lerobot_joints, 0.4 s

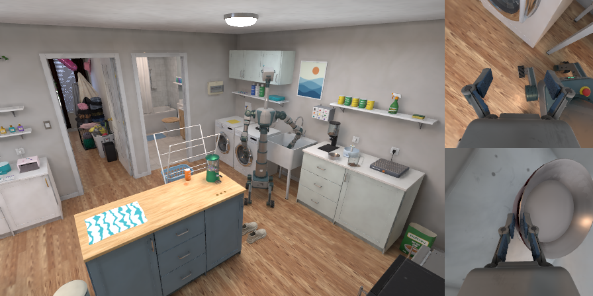R joints 6 52 -64 71 108 -10 -113, 298 -352 654, 36 36 -86, 93 -15 33, 16. L joints -25 6 -9 65 -9 -4 12, 208 224 580, 58 -7 -81, -13 -99 -1, 96. Torso joints 515. Base. Camera -3129 140 2173, 91 13 -39, 14 -99 0
{"right_j1.pos": 6.3, "right_j2.pos": 51.8, "right_j3.pos": -63.5, "right_j4.pos": 70.9, "right_j5.pos": 108.2, "right_j6.pos": -10.5, "right_j7.pos": -112.7, "right_grip.pos": 16, "left_j1.pos": -24.8, "left_j2.pos": 6.1, "left_j3.pos": -8.7, "left_j4.pos": 65.1, "left_j5.pos": -8.9, "left_j6.pos": -3.8, "left_j7.pos": 12.0, "left_grip.pos": 100, "t1.pos": 515.0, "forward.pos": 0.0, "left.pos": 0.0, "turn_left.pos": 0.0}

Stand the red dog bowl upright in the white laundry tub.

{"right_j1.pos": 2.0, "right_j2.pos": 45.1, "right_j3.pos": -53.7, "right_j4.pos": 63.0, "right_j5.pos": 111.5, "right_j6.pos": -14.4, "right_j7.pos": -124.7, "right_grip.pos": 0, "left_j1.pos": -24.8, "left_j2.pos": 6.2, "left_j3.pos": -8.7, "left_j4.pos": 65.1, "left_j5.pos": -8.9, "left_j6.pos": -3.8, "left_j7.pos": 12.0, "left_grip.pos": 100, "t1.pos": 515.1, "forward.pos": 0.0, "left.pos": 0.0, "turn_left.pos": 0.0}
